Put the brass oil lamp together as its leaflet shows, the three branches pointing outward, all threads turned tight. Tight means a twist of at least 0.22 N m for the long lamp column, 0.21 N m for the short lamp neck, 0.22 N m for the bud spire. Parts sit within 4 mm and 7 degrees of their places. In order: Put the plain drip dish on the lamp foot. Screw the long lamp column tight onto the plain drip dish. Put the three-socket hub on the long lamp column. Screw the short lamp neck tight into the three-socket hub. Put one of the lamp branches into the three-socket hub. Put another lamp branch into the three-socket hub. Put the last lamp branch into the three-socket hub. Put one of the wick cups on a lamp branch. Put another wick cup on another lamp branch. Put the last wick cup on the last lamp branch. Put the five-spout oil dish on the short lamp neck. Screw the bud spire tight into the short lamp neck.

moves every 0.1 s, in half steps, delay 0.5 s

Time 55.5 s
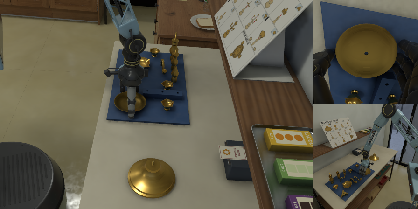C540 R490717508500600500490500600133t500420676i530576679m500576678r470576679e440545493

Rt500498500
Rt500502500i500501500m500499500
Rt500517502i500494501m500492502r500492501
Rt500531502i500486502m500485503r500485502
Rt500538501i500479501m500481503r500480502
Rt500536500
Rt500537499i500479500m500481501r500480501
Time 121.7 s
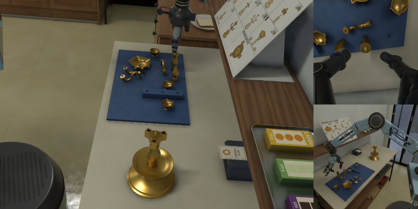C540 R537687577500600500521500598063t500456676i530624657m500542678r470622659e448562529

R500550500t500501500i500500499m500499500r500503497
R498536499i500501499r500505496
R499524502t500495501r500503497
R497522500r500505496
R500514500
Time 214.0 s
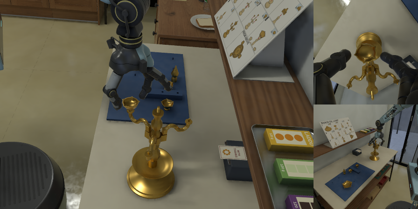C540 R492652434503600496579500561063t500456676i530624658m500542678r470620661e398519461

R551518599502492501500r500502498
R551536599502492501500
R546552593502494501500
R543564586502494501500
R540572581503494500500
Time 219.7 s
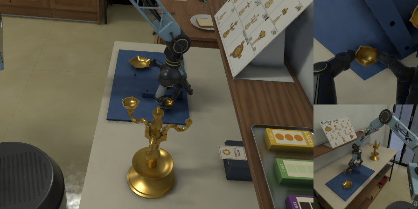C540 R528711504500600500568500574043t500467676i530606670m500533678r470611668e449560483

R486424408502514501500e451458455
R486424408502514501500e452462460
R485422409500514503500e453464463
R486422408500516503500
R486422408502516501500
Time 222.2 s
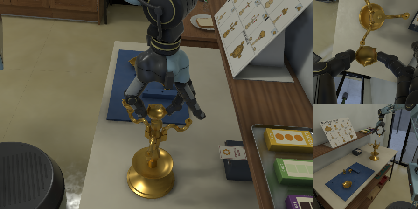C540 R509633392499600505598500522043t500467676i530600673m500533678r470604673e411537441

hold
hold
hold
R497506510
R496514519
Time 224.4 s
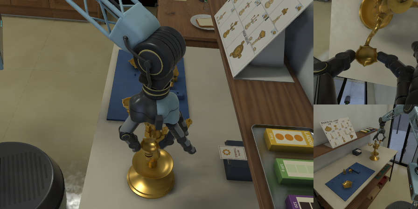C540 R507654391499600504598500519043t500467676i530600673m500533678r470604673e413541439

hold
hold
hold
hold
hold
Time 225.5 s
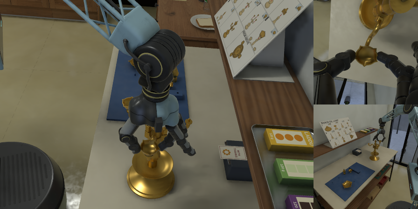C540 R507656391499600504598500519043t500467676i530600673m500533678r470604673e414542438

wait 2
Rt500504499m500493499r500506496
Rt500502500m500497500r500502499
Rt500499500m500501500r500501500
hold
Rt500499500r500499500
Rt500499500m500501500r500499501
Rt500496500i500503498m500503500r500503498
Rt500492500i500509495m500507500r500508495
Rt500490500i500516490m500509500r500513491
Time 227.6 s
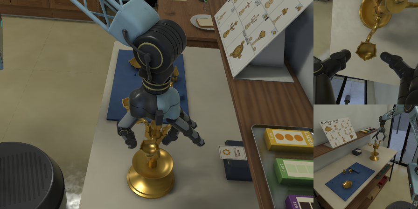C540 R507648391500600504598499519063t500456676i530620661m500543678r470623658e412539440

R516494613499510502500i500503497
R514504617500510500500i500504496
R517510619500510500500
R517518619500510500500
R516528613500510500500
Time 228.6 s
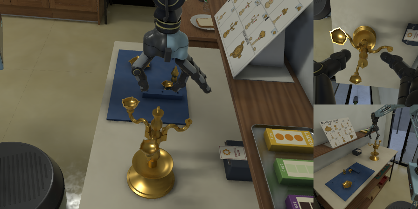C540 R514639437500600503600500505063t500456676i530622660m500543678r470624657e411526463

R513562601500508500500e534516535
R514560602498508499500e538518540
R514562602498508499500
R514562599498508499500
R514560599500508500500
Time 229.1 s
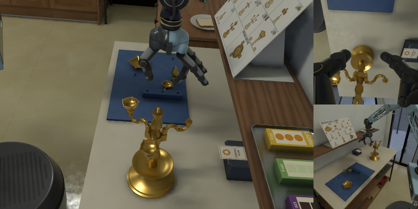C540 R518652462500600502600500498063t500456676i530625656m500543678r470624657e416527471

R513560601500510500500
R513560601498510499500
R514562602500508497500
R514562602500508497500
R514560599498508499500
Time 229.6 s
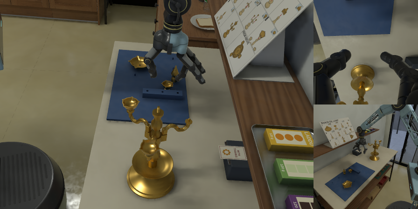C540 R522670492499600501599501489063t500456676i530625656m500543678r470624657e428534484

R512558598500508500500
R512554588501506498500
R511544573500506497500
R507532552
R504520535500502500500
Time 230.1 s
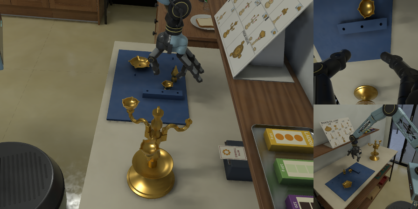C540 R526685516499600500598501481063t500456676i530625656m500543678r470624657e437541497

R502510514500502500500
hold
R499500502
hold
R500502500
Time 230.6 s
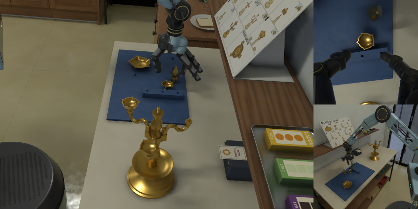C540 R529697536499600500597501476063t500456676i530625656m500543678r470624657e445552511

R500514500e506508492
R500528500
R502546501
R500554503
R499550502
R500536500
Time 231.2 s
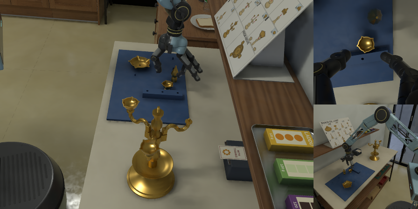C540 R529698537499600500597500475063t500456676i530625656m500543678r470624657e445552512

R500526500
R500520500
R500512500
hold
hold
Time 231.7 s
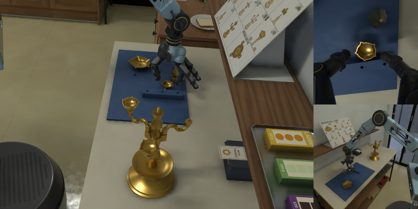C540 R529709537499600500597501475063t500456676i530625656m500543678r470624657e450559512

Rt500502500m500498500
Rt500505500m500495500
hold
Rt500506500m500495500
Rt500506500m500494500
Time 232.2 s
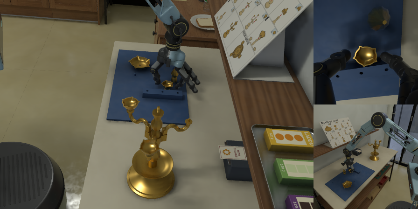C540 R529713537500600500597500475063t500456676i530625656m500543678r470624657e452562513

Rt500506500m500494500
Rt500506500m500494500
Rt500506500m500494500
Rt500502499i500499501m500497499
Rt500504499i500495504m500492498r500496503
Rt500505498i500493506m500491497r500493506
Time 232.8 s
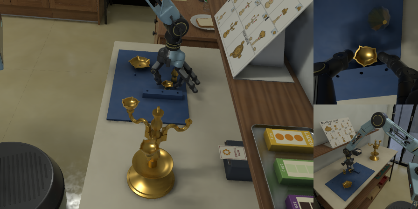C540 R529713537500600500597500475050t500462676i530625656m500536678r470624657e452562513

Rt500506499i500493506m500491498r500492506
Rt500506498i500492506r500492506
Ri500492506r500492506
Ri500492506r500493505
R500498500i500492505r500493505
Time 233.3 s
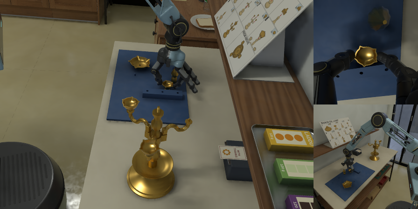C540 R529714537500600500597500475044t500465676i530623659m500532678r470622658e452562513

R500486500i500492505r500492505
R500472500i500493504r500492505
R501454496501502498500i500493504r500492504
R501440488
R502432460500508500500
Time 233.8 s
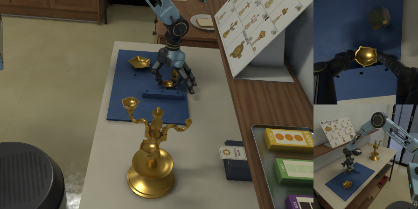C540 R529713537499600500597500475043t500466676i530610668m500532678r470610668e452562513

R504432431499514502500
R505432409500518503500
R505430402500520503500
R506428400499520502500
R505430402499520502500e471466452
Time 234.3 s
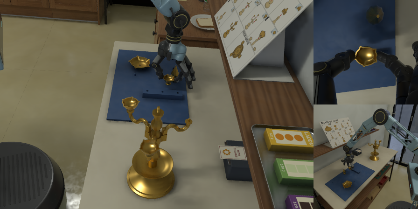C540 R529703535501600500597500474043t500466676i530601673m500532678r470600673e448556512

R505430402499520502500
R504430399499520502500
R505430402499518502500
R506430400499518502500
R506432398500520500500
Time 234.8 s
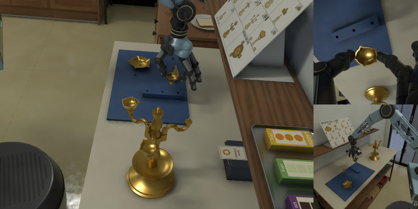C540 R530684511499600500591500458043t500466676i530601674m500532678r470600673e440545501

R504436396500522500500
R504442394499522502500
R508448392499522502500
R507456389499522502500
R506462383499522502500e501512454
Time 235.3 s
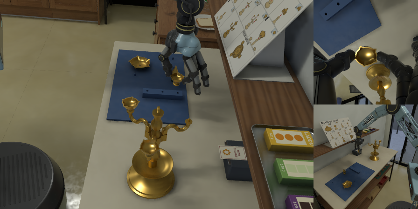C540 R531665484499600500582501442043t500466676i530601674m500532678r470600673e433538490

R506470383499522502500e504516451
R505478385499522502500e509522454
R504488399497520500500e511524461
R504492414498518499500e509524467
R503496435498514499500e509520474
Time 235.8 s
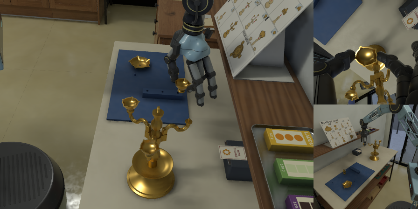C540 R532651455498600500568501427043t500466676i530601674m500532678r470600673e430536480

R504498458500508500500
R501500481
R499500494
R500498500498500499500
hold
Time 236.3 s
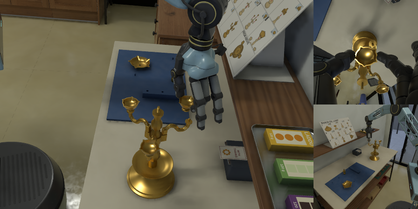C540 R533647428497600500553501415043t500466676i530601674m500532678r470600673e432542468

R500500503
R508504509499500502500
R517510515498500503500
R518520513498500503500
R511524508498500503500
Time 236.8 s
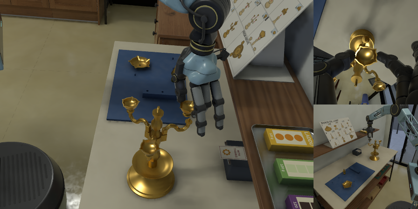C540 R534647424498600499551501414043t500466676i530601674m500532678r470600673e433544466

R505520504
R502514504
R499512502
R497510500
hold
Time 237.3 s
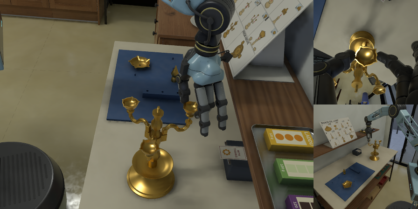C540 R537651426495600498551501414043t500466676i530601674m500532678r470600673e437548467

hold
hold
R500500500
hold
hold
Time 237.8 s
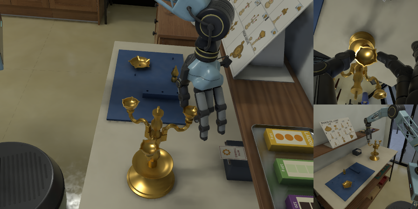C540 R537654426495600498551501414043t500466676i530601674m500532678r470600673e438549467

hold
R500502500
R500506500
R500508500
R499506502
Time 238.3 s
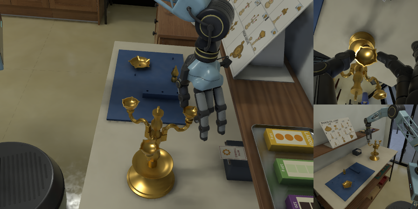C540 R537654426495600498551501414043t500466676i530601674m500532678r470600673e438549467

R497504500
hold
hold
hold
hold
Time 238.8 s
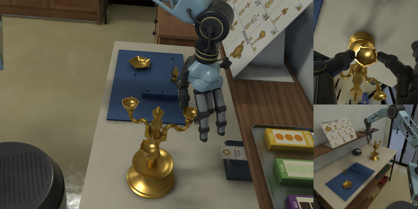C540 R537655426495600498551501414043t500466676i530601674m500532678r470600673e438549467

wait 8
Rt500504499m500492498
Rt500502500m500497499
Rt500499500m500501500
hold
Rt500499500m500501500
Rt500499500
Rt500498500m500502500
Rt500493500i500506497m500506500r500506497
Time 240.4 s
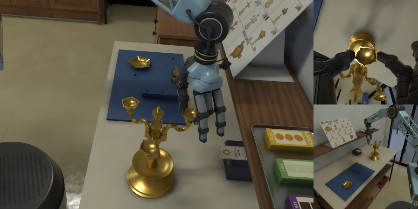C540 R537656426495600498551501414044t500466676i530601674m500533678r470600673e438549467

Rt500491500i500514491m500509500r500515491
R500496500t500488500i500516490m500511500r500518489
R502486501t500488500i500515489m500511500r500517489
R502472501t500487500i500511491m500511500
R502458501t500487500i500508494m500512500r500507495
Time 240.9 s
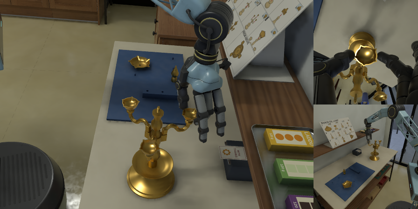C540 R537656426495600498551501414050t500463676i530602673m500536678r470601673e438549467

R500452503t500487500i500505496m500512500r500503497
R496452519500498500500t500487500m500512500r500502498
R489458542502494501500t500488500i500501499m500511500r500502498
R480474577502488501500t500492500r500504496
R474490603501484498500
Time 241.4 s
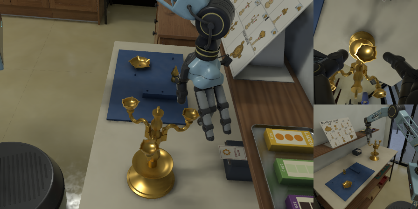C540 R537652426495600498551501414079t500448676i530620660m500550678r470622660e437548468

R469500616501484498500
R467500617502484501500r500504496
R469506614502484501500
R470514615502484501500e473468537
R470522615503484500500e478474533
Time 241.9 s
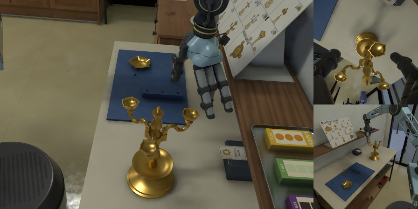C540 R534642438495600498556501417110t500433676i530624657m500566679r470622660e433541472

R471528610501484498500e481480536
R471538610502484501500
R471542608502484501500
R472548603503484500500
R472552603501484498500
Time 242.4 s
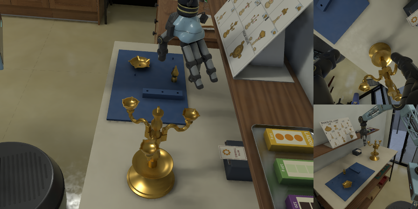C540 R526644469496600498568501427111t500432676i530625657m500566679r470622660e424530485

R472554603501486498500
R473554604501486498500
R473554602503484500500
R473554602503484500500
R473554602500486500500e516514536
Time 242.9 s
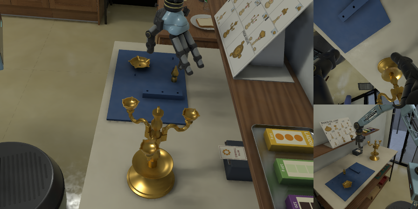C540 R519655498497600499578501438111t500432676i530625657m500566679r470622660e421527495

R472552603500486500500
R472554603501486498500
R473554602501484498500
R472554603501484498500
R474554603501486498500
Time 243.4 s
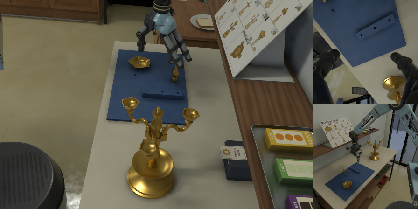C540 R512670526498600499586501449111t500432676i530625657m500566679r470622660e424529506

R473552602501486498500
R474550600501486498500
R477546589501486498500
R480540575501488498500
R484528553503492500500
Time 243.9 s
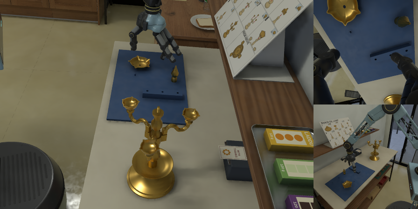C540 R504686556499600499593501463111t500432676i530625657m500566679r470622660e430536522

R490518535503496500500
R494508518
R498502506
hold
hold
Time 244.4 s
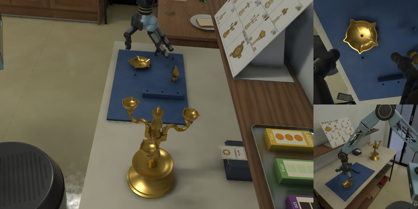C540 R498698578499600499596500473111t500432676i530625657m500566679r470622660e433544535

R500516500500498500500e510510497
R497532500e516518502
R496552499e520528510
R496560499
R497554500
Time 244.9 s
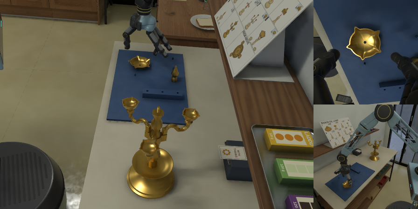C540 R498699580500600500597500474111t500432676i530625657m500566679r470622660e433544536

R500540500
R500528500
R500522500
R500512500
hold
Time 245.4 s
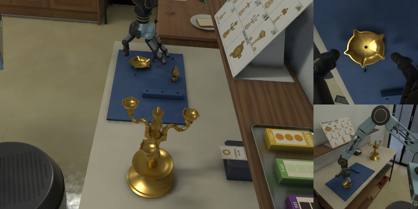C540 R497710580499600500597501475111t500432676i530625657m500566679r470622660e437550538

hold
hold
Rt500502500m500499500r500503497
Rt500505500m500496500
hold
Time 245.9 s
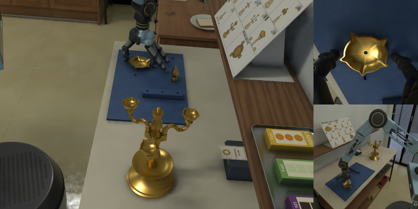C540 R497716580500600500597500475111t500432676i530625657m500566679r470622660e440555540

Rm500496500
Rm500496500
Rt500502500m500496500
Rm500496500
Rt500503500m500496500
Rt500503500m500496500
Rt500504500m500496500
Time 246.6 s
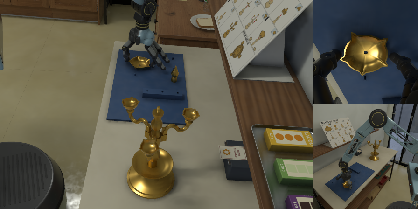C540 R497716580500600500597500475103t500436676i530625657m500562678r470621661e440555540

Rm500496500
Rt500503500m500501500
Rt500503500m500501500
Rt500500499m500498500
Rt500503500i500496503m500492500r500502498
Rt500504500i500493506m500489499r500497503
Rt500505500i500493506r500493505
Rt500507500i500492506m500491499r500492506
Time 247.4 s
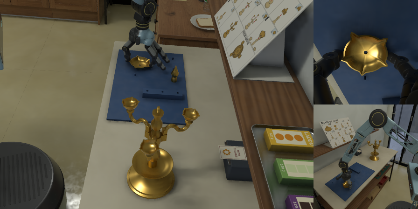C540 R497716580500600500597500475093t500441676i530625657m500557678r470621661e440555540

Rt500508500i500492506m500491500r500492505
Ri500492506r500492505
Ri500492505r500492505
R501498498i500492505r500492505
R501486498i500492505r500492505
R500472500i500492505r500494503
R500454497i500492504
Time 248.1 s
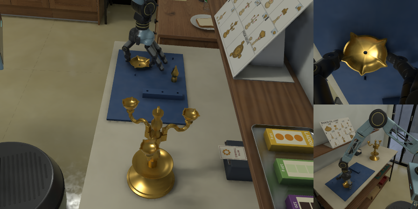C540 R497716580500600500597500475089t500441676i530613666m500553678r470611668e440555540

R501440488500502500500
R505434459500508500500r500497501
R509434427500512500500i500497501r500496501
R511436407500514500500
R512436399499516502500e476452431
